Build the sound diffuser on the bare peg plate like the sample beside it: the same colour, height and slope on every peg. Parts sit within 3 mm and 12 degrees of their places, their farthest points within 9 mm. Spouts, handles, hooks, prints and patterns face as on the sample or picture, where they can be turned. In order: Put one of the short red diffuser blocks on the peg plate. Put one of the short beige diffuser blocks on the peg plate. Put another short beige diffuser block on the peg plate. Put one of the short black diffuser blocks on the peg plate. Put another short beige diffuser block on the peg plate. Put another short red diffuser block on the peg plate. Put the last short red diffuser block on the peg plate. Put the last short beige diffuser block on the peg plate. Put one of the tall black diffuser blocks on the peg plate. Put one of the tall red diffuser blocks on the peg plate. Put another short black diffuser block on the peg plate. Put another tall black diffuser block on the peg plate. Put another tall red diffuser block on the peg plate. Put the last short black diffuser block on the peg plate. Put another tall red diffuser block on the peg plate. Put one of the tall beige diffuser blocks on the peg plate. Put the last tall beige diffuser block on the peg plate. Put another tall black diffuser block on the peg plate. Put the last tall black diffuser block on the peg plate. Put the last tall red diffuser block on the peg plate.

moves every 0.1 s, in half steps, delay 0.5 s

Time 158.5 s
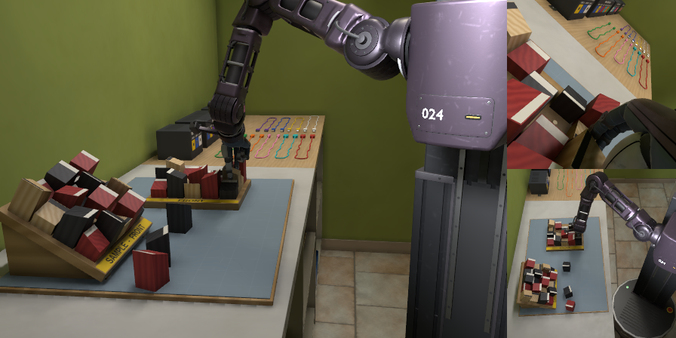C515 R488578541499600502515498599037t511514604i520563606m506563605r491536547l482535542e513475527

R498448490498492498500t500502500m499499500r500500502
R494440479498480498500r500500502l501499503
R488452458499456496500t500501500i500499500
R482472436500436492500r500500502l500500501
R477490423502420489500r500500502l500500501
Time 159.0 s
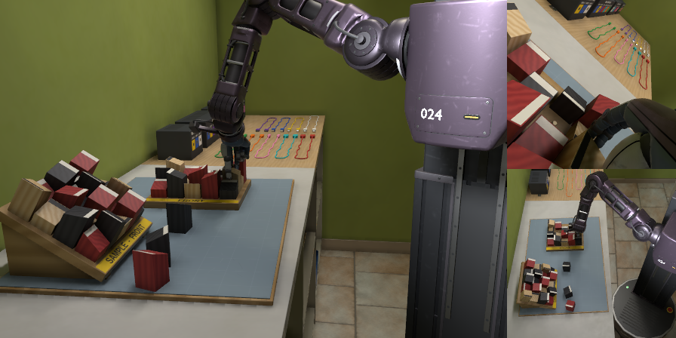C515 R488576541499600501515499599053t512506604i520572606m506571605r492533551l481534546e514472527

R474496415504412489500
R475500411504408491500
R474500409505408493500r500500501
R475500411505408493500
R475500411507408495500
